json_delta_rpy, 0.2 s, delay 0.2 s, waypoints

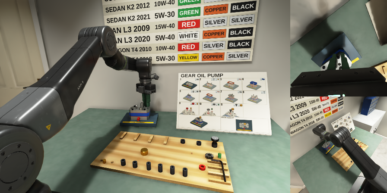R 795 -79 95, 0 0 -100, -48 -88 0, 15. Base. Camera -94 -308 410, 93 25 -28, 24 -97 -5

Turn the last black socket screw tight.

{"arm": {"position": {"x": -0.9, "y": -1.1, "z": 0.0}, "rotation": {"roll": 0.1, "pitch": 0.0, "yaw": -18.6}, "grip": 0.00}, "base": {"forward": 0.1, "left": 0.0, "turn_left": 0.0}}
